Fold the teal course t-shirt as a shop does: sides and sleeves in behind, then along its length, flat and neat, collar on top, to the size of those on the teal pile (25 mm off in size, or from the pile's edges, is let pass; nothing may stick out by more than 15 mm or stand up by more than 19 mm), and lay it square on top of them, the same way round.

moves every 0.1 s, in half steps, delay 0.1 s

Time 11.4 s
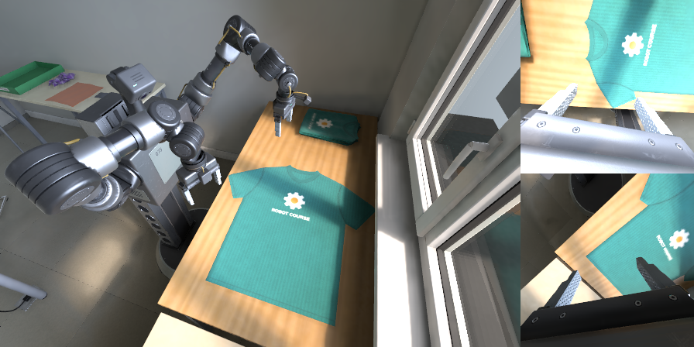C549 R450653364500600500574500568101e407577316 L520658451500600500451500413103e479581500

R507540476500564500500 L497538509500520500500
R507538476500564500495 L497536509500522500497
R508538477499562499500 L497536509500522500500
R507538476499562499497 L497536509500520500500e519522518
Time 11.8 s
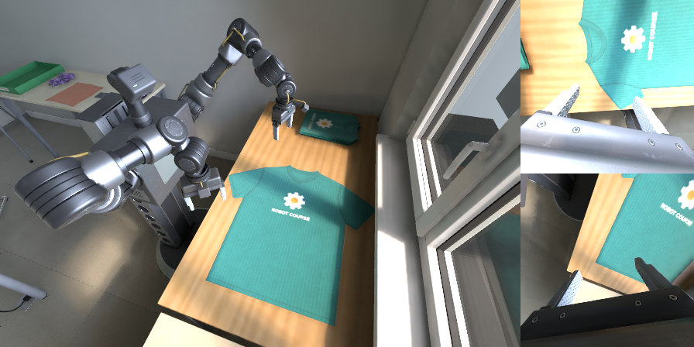C549 R452662359499600500596501529096e410582312 L520665452500600500439500421095e482584503

R507540476500564500500 L496538510500520500497e523530522
R508540477501564499497 L499538510500520500495e524534521
R508540477501564499500 L499538510500520500500
R507538479500562500500e510520484 L497534509500520500497
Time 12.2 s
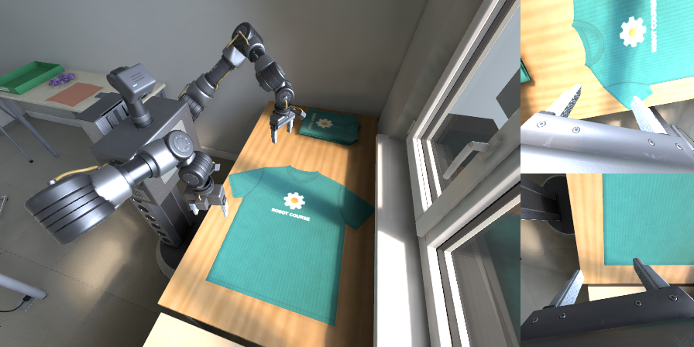C549 R453670354500600500599500484090e413588307 L519673454500600500428500431090e486590506

R505538477500564500500 L494536509500522500500
R505536477499562499495 L497536509500522500497
R507540476500564500500 L499538510500522500500e517528514
R508540477500562500497 L497536509500520500500e520536517
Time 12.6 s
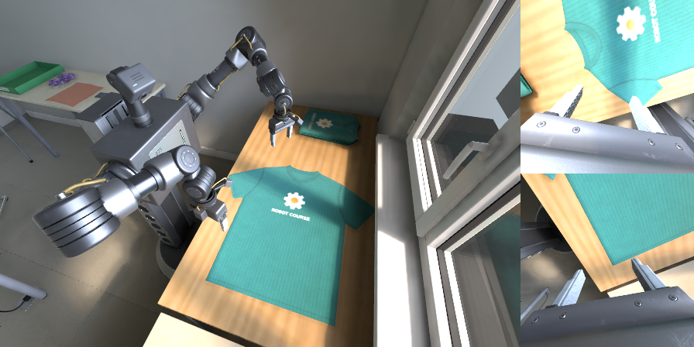C549 R455678349500600500582500443085e415593304 L519681456500600500418500442084e489593509

R508540477500564500500 L497538509500520500500
R508538477499564499497 L497538509500520500495
R505538477500562500500 L497536509500520500500
R505538477500562500500e507524487 L496536510500520500497
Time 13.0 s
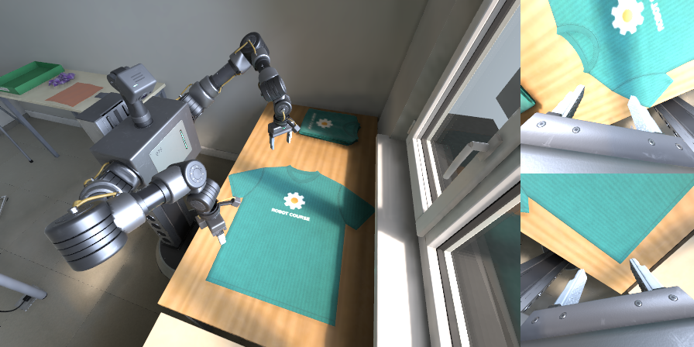C549 R457686345500600500548500413079e417599300 L518688458500600500411500455079e492600511

R507538476500562500500e505522489 L497536509500520500500e513526513
R508538477499564499495 L497536509500522500497e517536514
R508538477500564500500 L499536510500522500500
R507538479500562500497 L499536510500520500500
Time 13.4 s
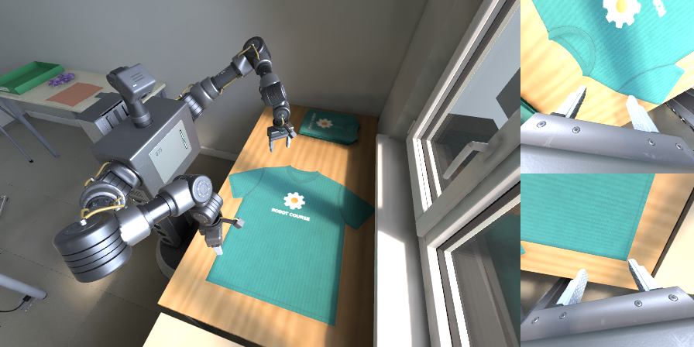C549 R458694340500600500505500400074e418604297 L518696460500600500405500469073e495605513

R507540476500562500500 L497536509500520500500
R507540476500564500497 L497536509500520500495
R507540476500564500500 L496538510500522500500
R507538479499562499500e504524490 L497536509499520499497
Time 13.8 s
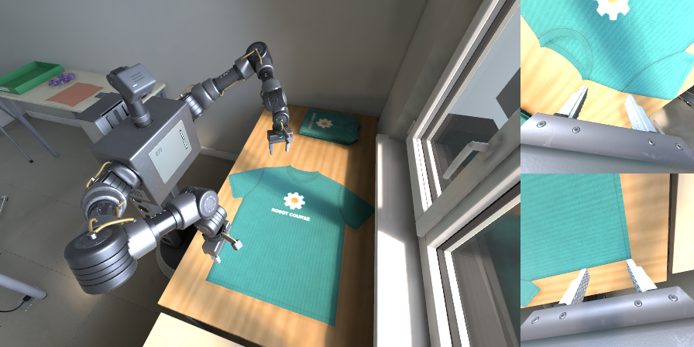C549 R459702335500600501461500408068e419611294 L517703462500600500401500483068e497610515

R507538479499562499500e504526490 L497536509500520500500
R507538479500564500495e504526490 L496536510500520500497e510530510
R507540476500564500500 L497538509500522500500e512540514
R507538476500564500497 L497538509500522500500e512544517
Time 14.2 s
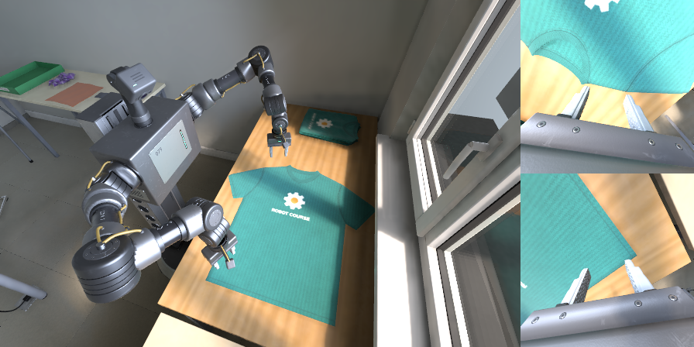C549 R461710331500600500425500434063e420617291 L517711463500600500400500498062e499615516

R508538477500562500500 L499538510500520500500
R507538476500562500497 L497536509500520500495
R507538476499562499500 L497536509500520500500
R505538477500560500500 L497534509500520500500
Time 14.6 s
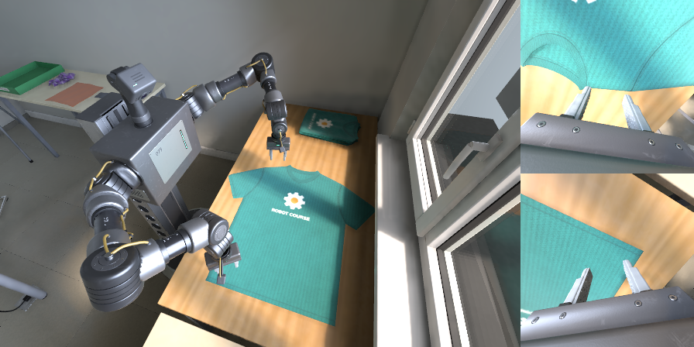C549 R463718326500600500404500473057e421624289 L516719465500600500401500513057e501623518

R505536480500556500500 L497532509500518500500
R505530483500550500497 L499528507500516500496e504526507
R505524486499540499500 L497524506500514500500
R503520489500532500500e501510499 L497520506500510500500
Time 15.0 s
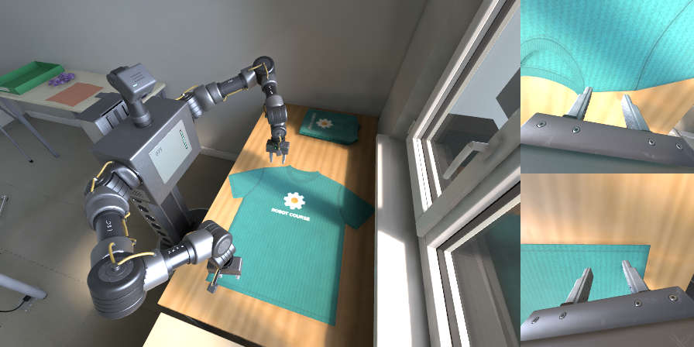C549 R464725321500600500401500513054e421630287 L516725467500600500403500526053e502627519

R503512491500524500500 L499512504500508500500
R503508494500516500500 L499508501
L500504500499502499500
hold
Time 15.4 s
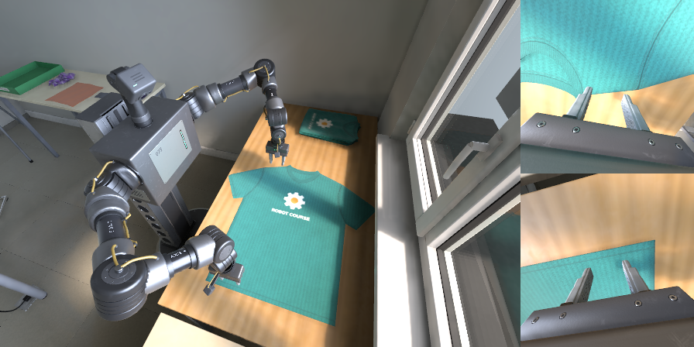C549 R465729319500600500405500531054e421632287 L516729468500600500405500531053e502630519

hold
hold
hold
R500510500 L500508500
R500520500 L500520500
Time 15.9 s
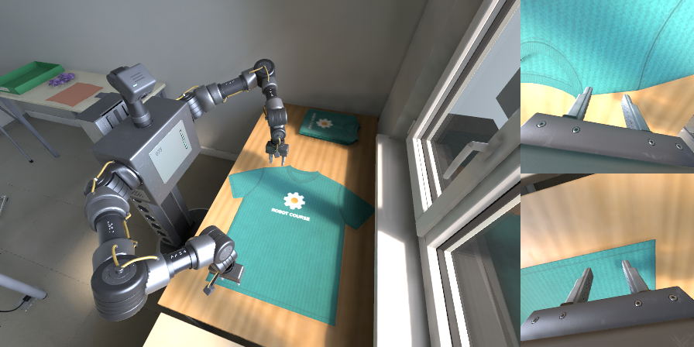C549 R465729319500600500405500532054e421632287 L516729468500600500405500532053e502630520

R500530500 L497530500
R500534500 L497536500
R500534500 L500534500
R500532500 L500532500
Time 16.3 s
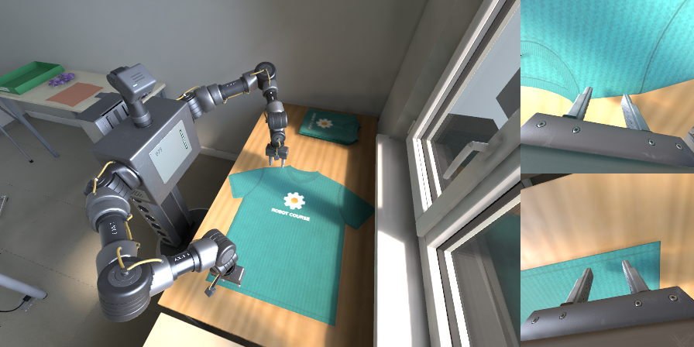C549 R465734320500600500405500531054e422635287 L515734468500600500405500532053e503633519

R501526501 L500524500
R500520500 L499520501
R500514500 L499514499e501520504
R500510500 L499512499e501522504
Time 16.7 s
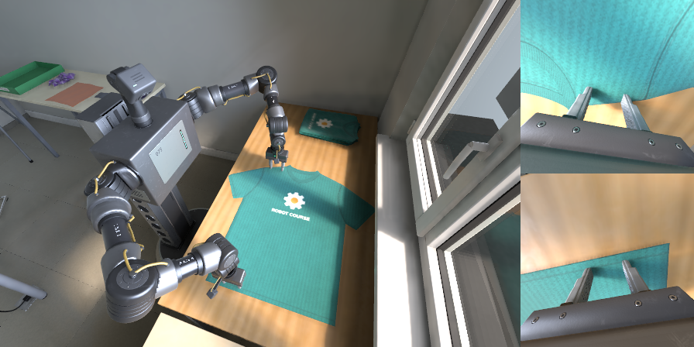C549 R465740320500600500405500531054e423639287 L516740468500600500405500532053e504637518

R500508500500500500497 Le500516506
R500506500500500500496 L500506500
R500506500500500500509
hold
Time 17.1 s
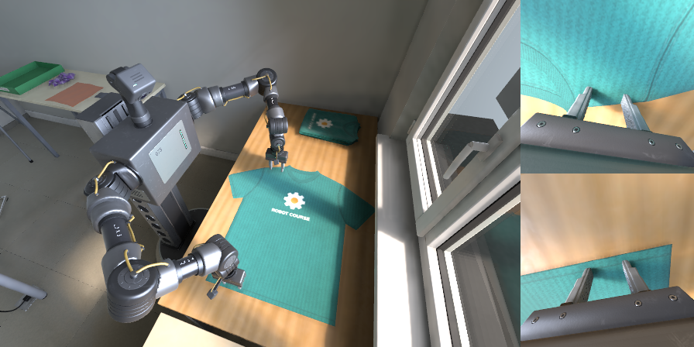C549 R465741320500600500405500531050e424640287 L515741467500600500405501532053e504640519

hold
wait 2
R500506500500500500495 L501506501501500501494
R500504500500500500490 L501504501501500501490
hold
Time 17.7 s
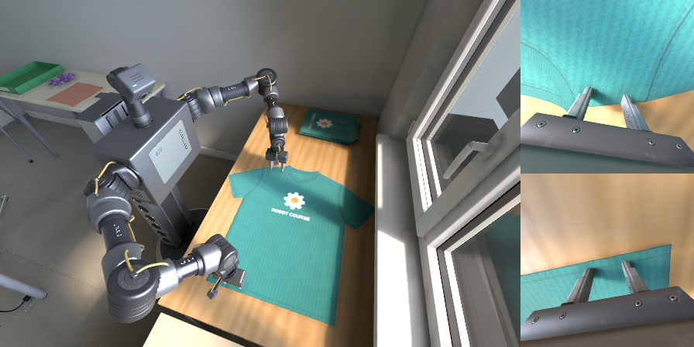C549 R465741320500600500405500531052e424640287 L515741467500600500405500532049e504640519

L499504501500500500497
R499504501500500500497
hold
hold
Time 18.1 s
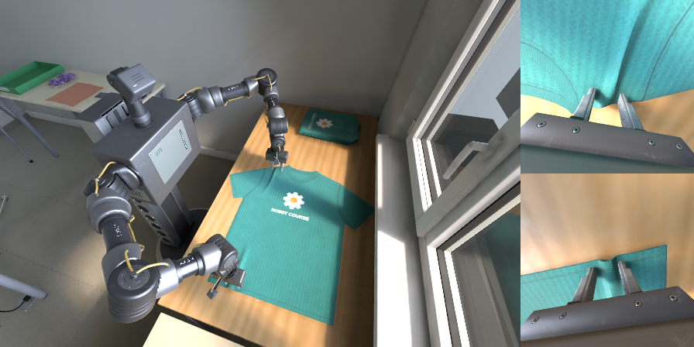C549 R465741320501600500405501531040e423640287 L516741467500600500405500532040e504640519

R500504500501500501497 L499504501501500501496
hold
hold
hold
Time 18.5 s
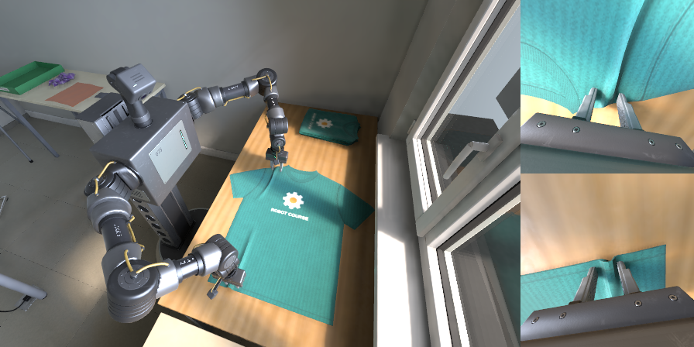C549 R465741320500600500405500531037e424640287 L515741467500600500405500531036e504640519

R499504499500500500494 L499504501500500500494
hold
hold
hold
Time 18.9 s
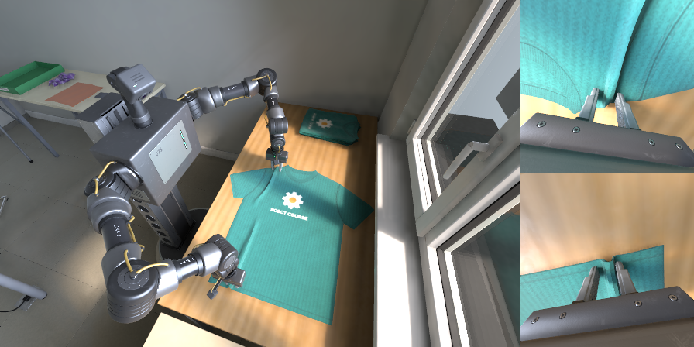C549 R465741320500600500405500531031e423640287 L515741467500600500405501531030e504640519

R500504500500502500495 L499504501501500501495
hold
R499504501500500500497 L500504500500500500497
hold
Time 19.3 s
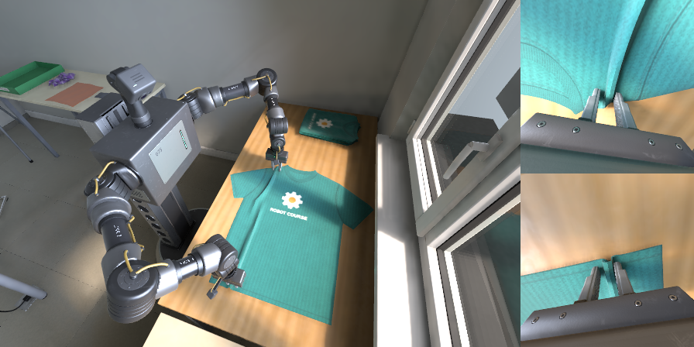C549 R465741320501600500405501532023e423640287 L515741467500600500405500531023e504640519

R499504499499500501497 L499504501500500500497
hold
R500504500501500501497 L500504503501500501497
hold
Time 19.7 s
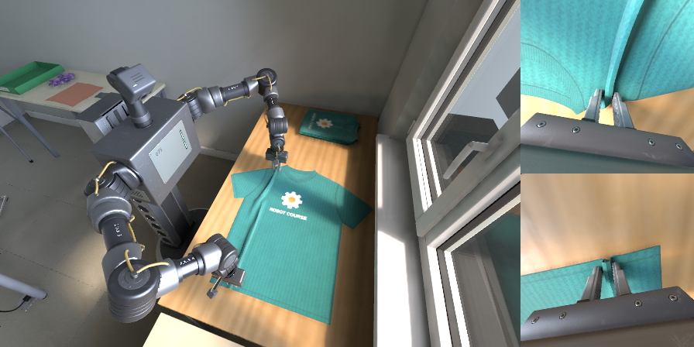C549 R465741320500600500405500532018e424640287 L515741467501600499405501531017e504640519

R499504499500500500497 L500504500501500501497
hold
R500506500500500500497 L500504503500500500497
hold
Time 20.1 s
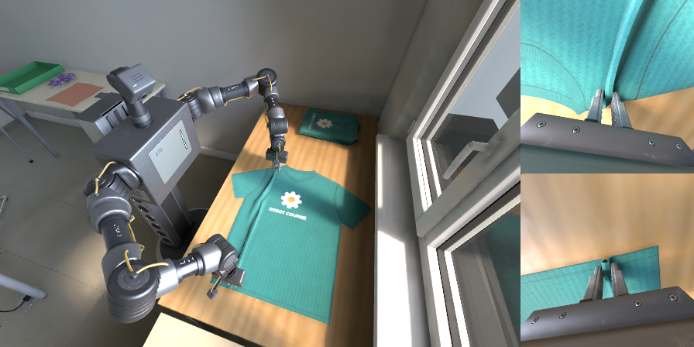C549 R465741320500600500405501532013e423640287 L515741467500600500405500531012e504640519

R500504500501500501496 L499504501500500500496
hold
R499504499500500500497
hold
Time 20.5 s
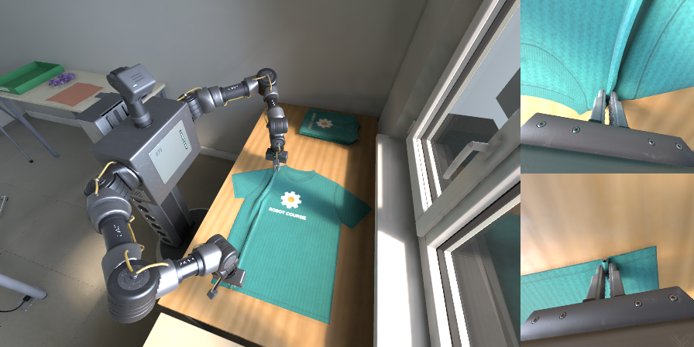C549 R465741320500600500405500532005e423640287 L515741467500600499405501531008e504640519

L500504500501500501495
hold
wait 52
R500502500 L501500501
R501496499 L503496500500500497500
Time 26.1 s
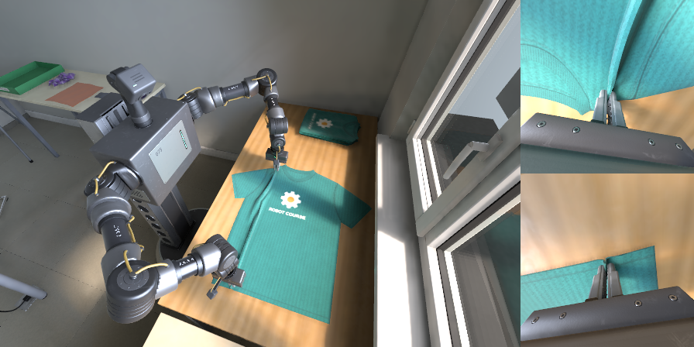C549 R465741320501600500405501532005e423640287 L515741467500600500405500531004e504640519

R503488497499500499500 L506488500
R506478497 L506478500500500497500
R506470497499500496500e496474501 L507468498500500497500
R510462496499500496500 L510462498499500496500
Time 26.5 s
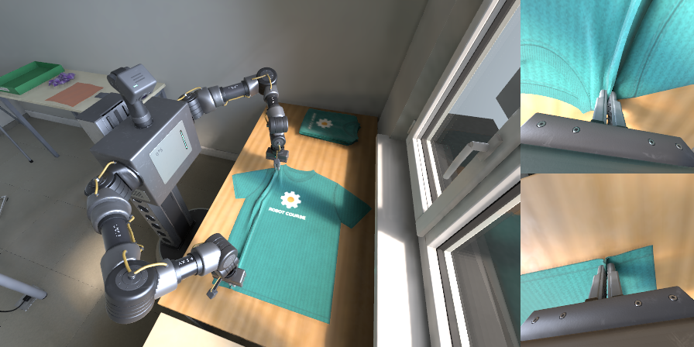C549 R466738319501600500405501532005e423639287 L516738467501600500405501532004e504639519

R513456496499500496500 L513458496497500494500
R515452496497500494500 L514454497497500494500
R518446493497500494500 L518446495498500493500
R520442491498500493500 L523442494498500493500
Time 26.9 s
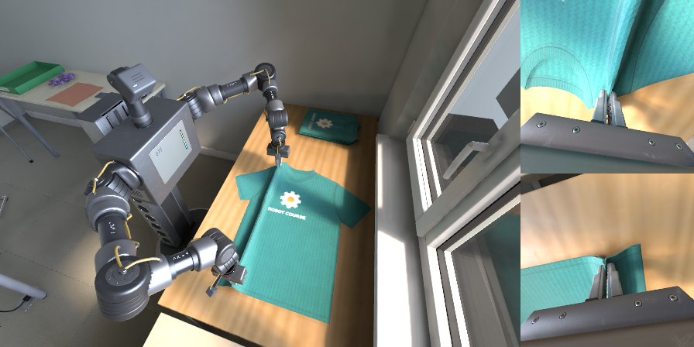C549 R468730318505600498405505532005e421633287 L519730467505600498405505532004e503634521

R522440488497500492500 L525440494498500493500e490460504
R525442488497500492500 L527440493498500493500e490460502
R527442490497500492500 L528442491497500492500e490464502
R530444490497500492500 L530444490497500492500
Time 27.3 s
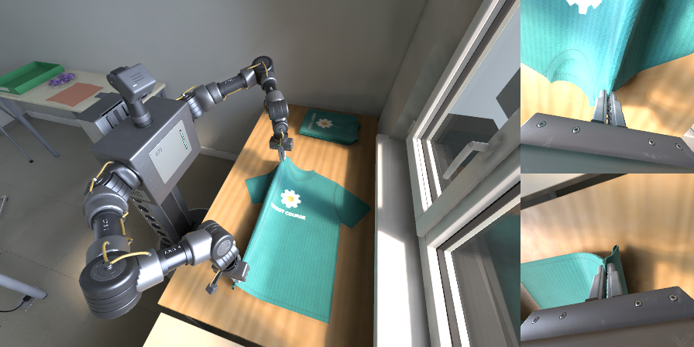C549 R473718316510599497406511532005e419626287 L524718465510599497406510532004e501627522

R532444490496500493500 L532444490497500492500
R532446490496500493500 L532446490498500490500
R534446488497500492500 L535448490498500490500
R537448488497500492500 L537448488497500492500
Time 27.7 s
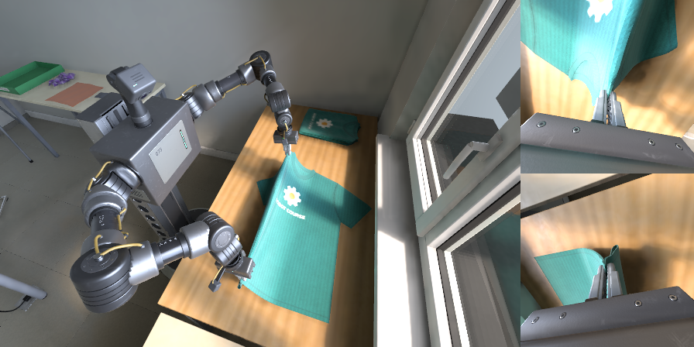C549 R479706314516599495406517531005e418620289 L530706463516599495407517531004e499621522

R538450487497500492500e503470514 L538448487497500492500
R539452485497500492500 L539450485497500492500
R542452485497500492500 L542452485497500492500
R542454485497500492500 L544454487497500492500
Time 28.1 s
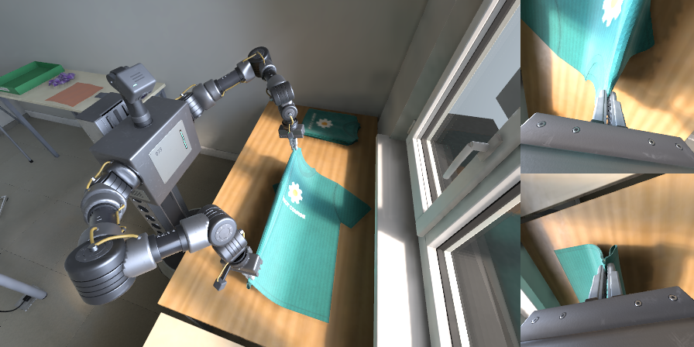C549 R487696312521597493408523531004e418615291 L538696461521597493408523531004e498616520

R544454484497500492500 L544456487498500490500
R544456484497500492500 L544458487498500490500e497476477
R542462485496500493500 L542462485498500493500
R539466488496500493500 L539466485498500493500
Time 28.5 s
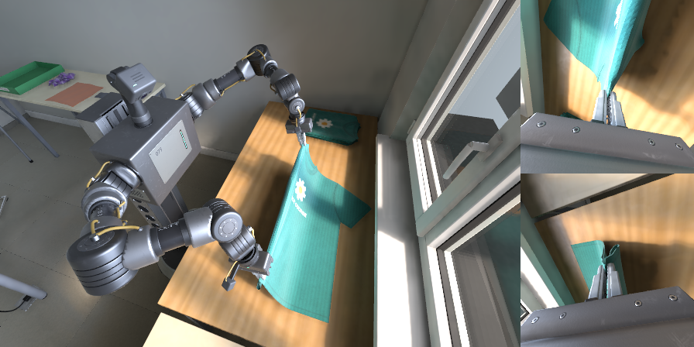C549 R496687309527596491409528530004e420611294 L547687458527596491409528531004e498612516

R537472488497500494500 L537470488498500493500
R531476488500500494500 L531476491498498493500
R525480491499500496500 L524480493
R518484493499500496500 L520484494499500496500
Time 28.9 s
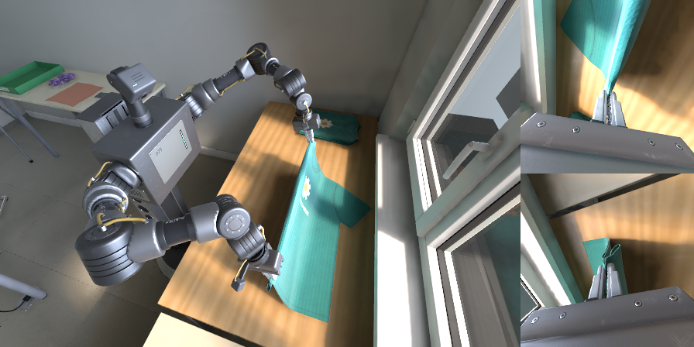C549 R503681306530595490410532530004e423609298 L554681455531595490410532530004e498609512

R514488494 L515488496
R510492496 L511492497
R506496500499502499500
hold
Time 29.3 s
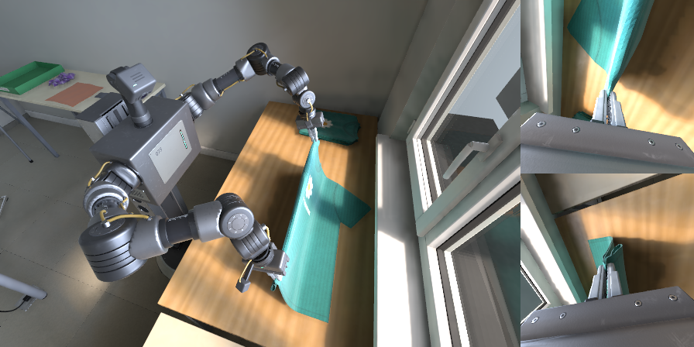C549 R507678305532594490411534530004e425609299 L558678454532594489411534530004e498609509

hold
hold
hold
hold
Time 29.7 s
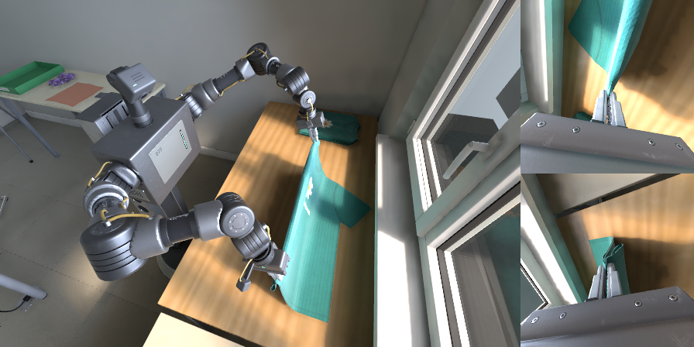C549 R507678305532594489411534530004e425609299 L558678454532594489411534530004e498609509

L500498503
hold
hold
hold
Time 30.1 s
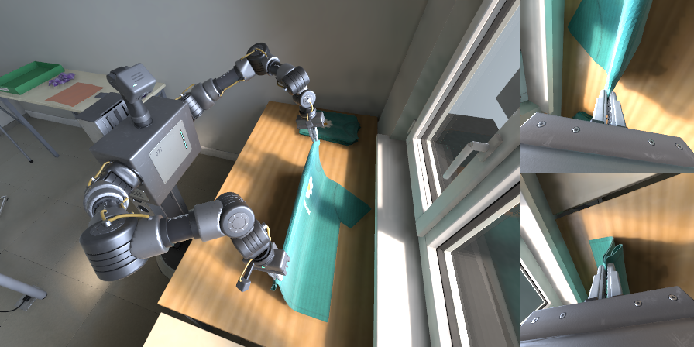C549 R507678305532594489411534530004e425609299 L558678454532594489411534530004e498609509

hold
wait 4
R496500501 L496502501500500497500
R492504503500500497500 L492504503
R485508504499500496500 L485508504499500496500
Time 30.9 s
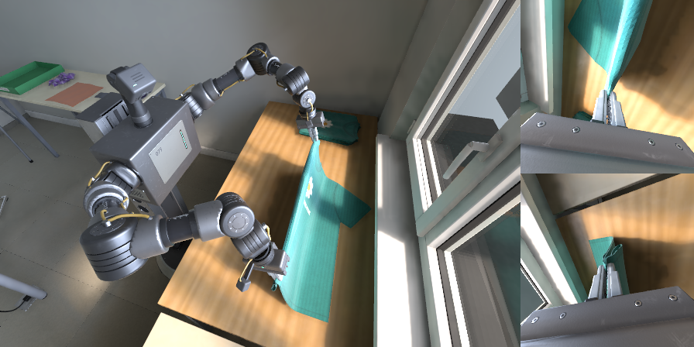C549 R507678305532594489411534530004e425609299 L558678454533594489411534530004e498609510

R477512506497500494500 L479512507499500496500
R472518509497500494500e471504478 L470518510497500494500
R466522512498500493500e468506475 L465524513497500494500
R461528512498500493500 L461528515497500492500
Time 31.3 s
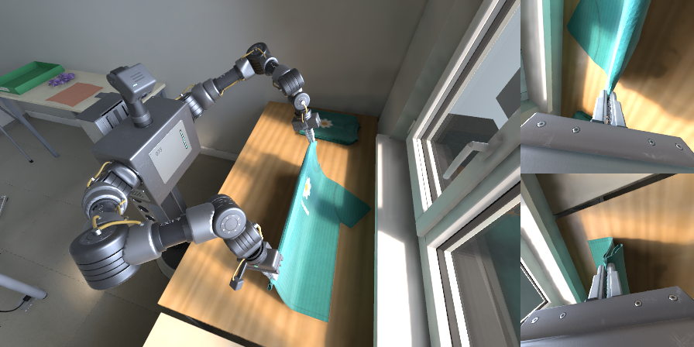C549 R503681306536593488412538530004e421610295 L554681455536593488412538530004e497610515

R458530515498500493500 L458530515498500493500
R456536513497500494500 L458534515497500494500
R458536512497500494500 L459536513497500494500e492514531
R456538513499500496500 L458538515497500494500
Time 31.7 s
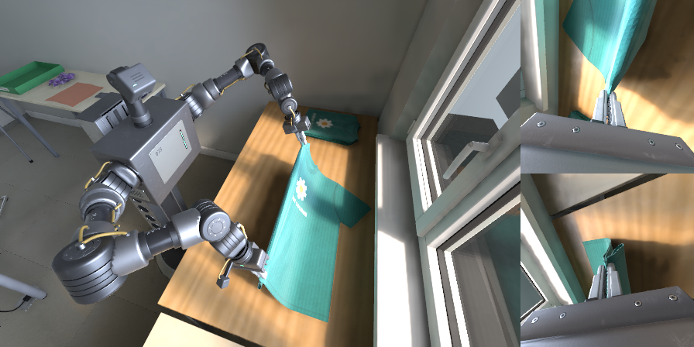C549 R495687309540590486414543529004e414613290 L545687458540591487414542529004e496614523

R458538515499498496500 L458538515500500494500
R458540515499498496500 L458540515500500494500
R459540513499500496500 L458540515499500496500
R459540513499500496500e487516487 L458540515
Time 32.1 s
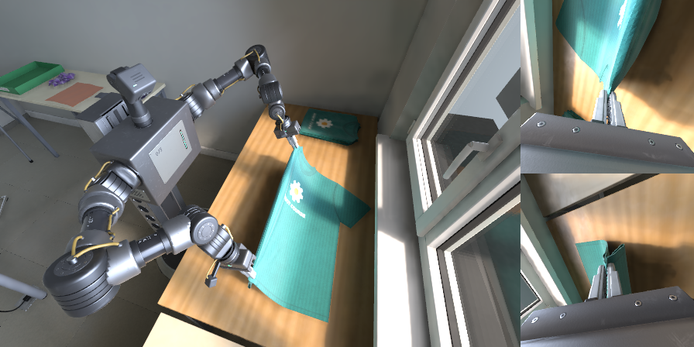C549 R486695312544589485416546528004e410617286 L537695461544589486416546528004e495618528

R456542513e489516489 L458540515499500499500
R456540513 L458540515
R458538515 L458540515
R458538515 L458538515
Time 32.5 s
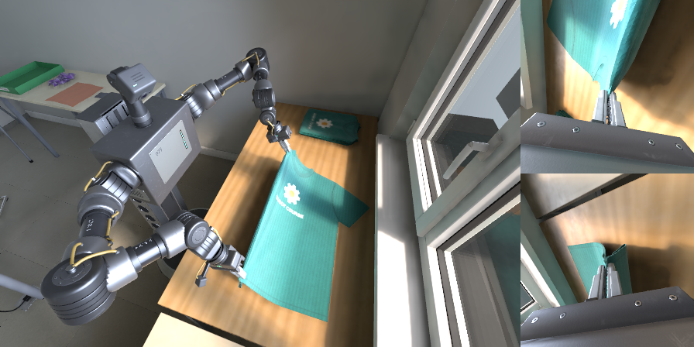C549 R477704315545588485417548527004e408621283 L528704464545588485417548528004e495622531

R456540513500500503500 L458538515501500501500
R455540515501500504500 L456540516503500503500
R456538513503500506500 L458540515501500504500e506516497
R456538513503500506500 L458538515503500506500e506512500
